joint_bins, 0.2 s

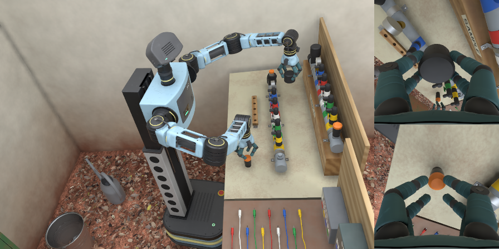R joints 89 24 -111 107 -98 70 -134, 386 -39 93, 0 0 -100, 78 63 0, 23, tips 18 -21 130, 19 18 130, -19 19 129, -19 -19 129. L joints 89 50 -78 66 -95 100 -10, 566 377 271, 0 0 -100, 91 -42 0, 40, tips 19 28 131, 19 -28 131, -19 -28 131, -19 28 131. Torso joints 731. Base. Camera 657 -1132 1380, -33 66 -67, 94 27 -20

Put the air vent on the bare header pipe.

122 125 124 122 123 124 127 51 128 128 129 128 131 129 128 130 129 128 126 129 128 128 128 128 128 128 128 56 128 128 128 128 128 128 128 128 128 128 128 128 128 128 128 128
